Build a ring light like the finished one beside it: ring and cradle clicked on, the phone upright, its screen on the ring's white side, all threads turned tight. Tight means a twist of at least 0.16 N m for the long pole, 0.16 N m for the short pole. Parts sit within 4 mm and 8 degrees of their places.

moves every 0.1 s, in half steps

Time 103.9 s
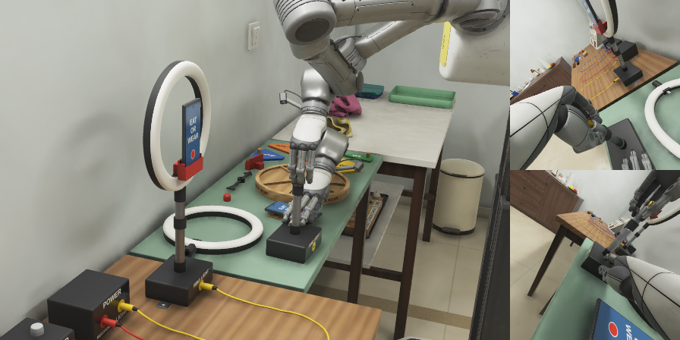C520 R545677638491599485454483413039t530605601i529655604m504665610r481656605e572582738 L531632607501600500524500597014t516466635i525435635m506437636r489441632e526532563

L502496502500480500500t500501500r500499500
L500496502500466500500i500499499m500499499r500498500
L500498500500432500500t500501499r500498500
Rm498481518 L500498502498402500500t500503499i500497500m500497500r500496500
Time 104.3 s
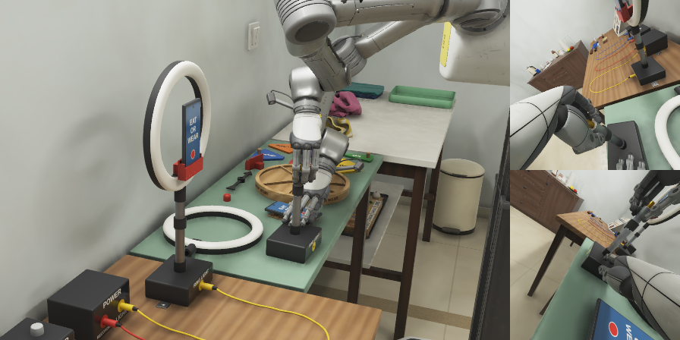C520 R545677638491599485453483413039t530605601i529655604m504666610r481656605e572582738 L531631607500600500488500599017t516467634i525433634m506436635r489439632e526532563

L502500502498388500500t499506499i500493500m500492500r500492500e504502488
L502500502500384500500t499504500i500494501r500490500
L502498500500382500500i500497500r500491500
Rm497481517 L502498500500384498500m501498500e521498455
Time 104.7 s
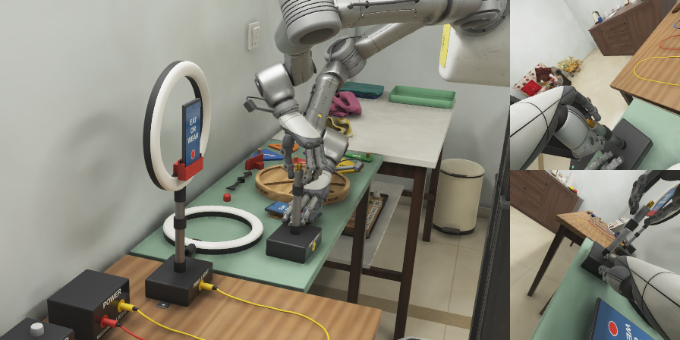C520 R544677638491598485454483413040t530605601i529655604m505666610r481656605e572582738 L531631607500600500418500558028t515472634i525427635m506428635r489428632e528532558

L502498500500384498500
L500498500500384500500t500499500e536494435
Rm497481517 L500498498502384500500
L500500498502384500500e548484427
